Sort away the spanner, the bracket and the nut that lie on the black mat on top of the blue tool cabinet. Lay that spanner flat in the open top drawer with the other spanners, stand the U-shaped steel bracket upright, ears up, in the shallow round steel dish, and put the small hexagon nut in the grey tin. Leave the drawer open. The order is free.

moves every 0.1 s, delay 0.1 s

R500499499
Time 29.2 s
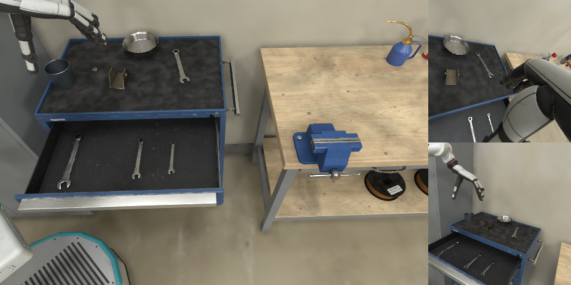C554 R405600395500600500568500573136t521485675i530648677m506649678r482650673l460647646e317565296

Ri499500500m500498500
Ri497500500m500473498r500485502l500497502
R500500499i494500500m501437479r501441491l502469509
Ri493500499m502422446r502416458l509424494
Rm503444439r503429424l511413455
Rm502476456r501467433l506445432
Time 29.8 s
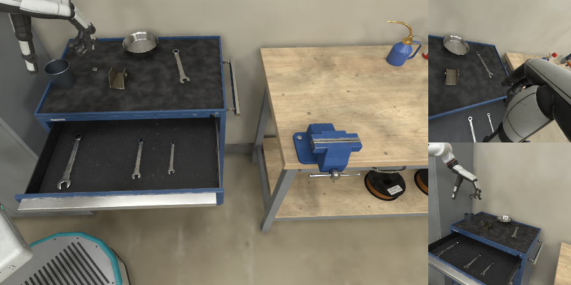C554 R405600395500600500568500573104t521484675i523646677m507573641r484574647l466589650e317565296

Rm501495483r501494464l502484451
Rm500498491l501501481
Ri499501500m500500493r501500498l501501494
R499505505501501500500t500506501i499496500l501501495
R499514515502504501500t500511501i500490500l500501496
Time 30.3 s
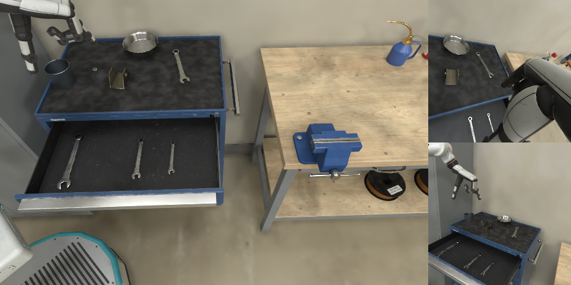C554 R405600395501600500568499573097t521484675i521644678m509562606r486557594l470555587e317565296

R499524524504509502500t500513501i500488500
R498530531507516503500t500513500i500489500
R497533534510520503500t500512500i500488500
R497535535511521502500t500513500i500488500
R496534534512520502500t500513500i500490500
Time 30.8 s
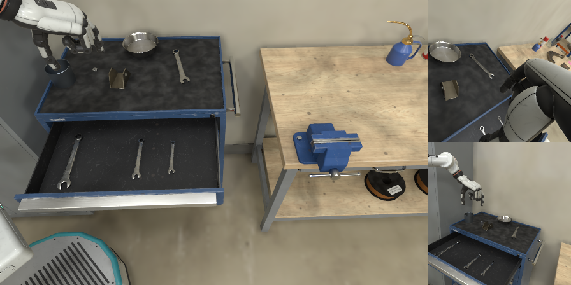C554 R404615411497599512585496553067t522504676i521624678m509562605r486557594l469555585e320565298

R496533533512520501500t500505500i500497500r500500499l501500499
R496532532511520499500t500499500l501500500
R496530531510518498500t500502500i500499500
R496529530510518498500t500508500i500492500m500500499l500500499
R495531530510518498500t500501500i500499500m501500500l500501500
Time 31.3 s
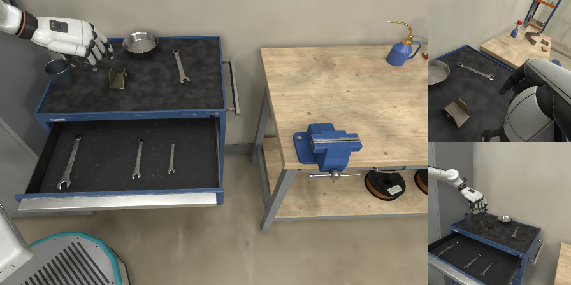C554 R403633430504595532598490517056t522513677i521618678m509562605r486557593l470555585e324566306

R495532532510518497500t500501500i500501500m500500501l501500500
R496535534507514498500i500503500m500500501r500500501l500500501
R498536535504508498500t500501500
R501533528
R502528519
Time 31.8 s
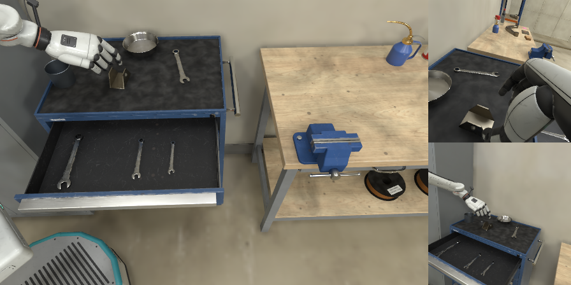C554 R402653451517590540599486491052t522516677i521617678m509562606r486557594l469555585e330571329

R502516509501500500500
hold
hold
hold
hold
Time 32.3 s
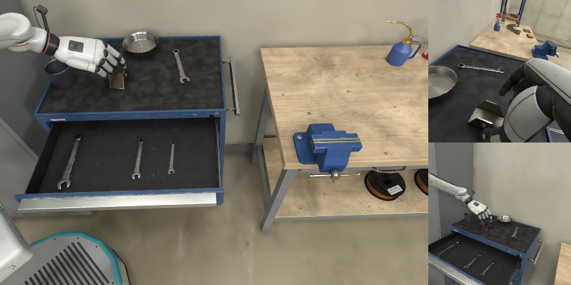C554 R402658454517590541599486491052t522516677i521617678m509562606r486557594l469555585e331572333

hold
hold
R501498497
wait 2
R500500499
R502508502500501500500
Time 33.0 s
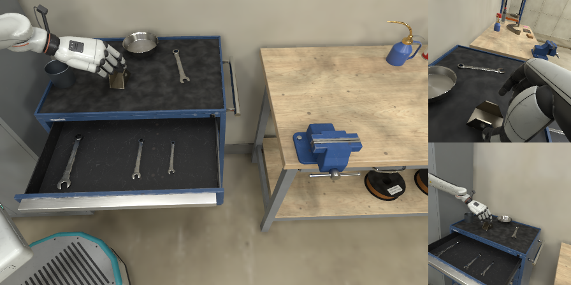C554 R403658453517590541599486491052t522516677i521617678m509562606r486557594l469555585e331572332

R504517505501502500500
R505524508501502500500
R505524509500502500500
R504520508
R503514505
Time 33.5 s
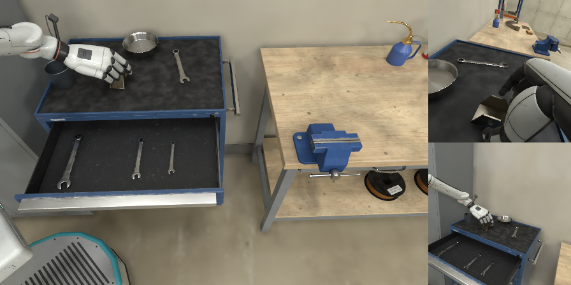C554 R405670458518590540598486488052t522516677i521617678m509562606r486557594l469555585e333577341

R501505501
R500501499
hold
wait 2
Rt500503500i500497500
Rt500506497i500492492
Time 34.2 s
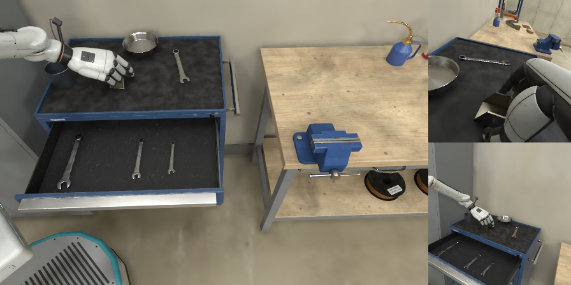C554 R405671459518590540598486488052t522516677i521617678m509562606r486557594l469555585e334578342

R500500499t500511489i500488484
Rt501511482i502489480
Ri501497491
R500499498t500509492i499503503
Rt500509493i501493496
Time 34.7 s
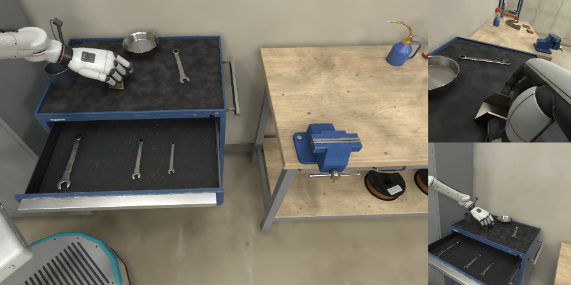C554 R405672459518590540598486488033t523529659i522604660m509562606r486557594l469555585e334578343

Rt500503498i501496498
R501500499t501504498i502489495m500500497r500501497l501500498
Rt501510498i502485497m500499495r500500496l501501496
Rt501513497i502483496r500500496
R499499498i502485496m500500495r500500496l501501496
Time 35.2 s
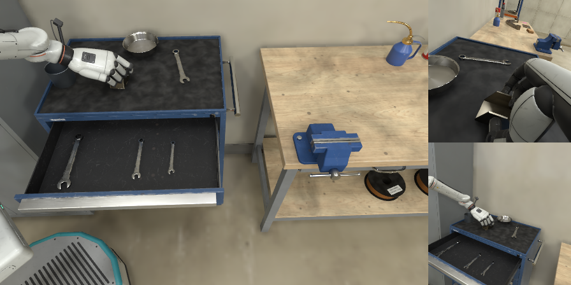C554 R405672459518590540598486488030t523531658i522603660m509561602r486557591l470556582e334578343

Ri502487496m500500495r500500496l501501496
R500498498t501513497r500500496
R500495498t501512497i502488496m500500496r500501496l500501497
R500490498m500500496r500501496l500501497
R500483498m500500496r500501496l500501497
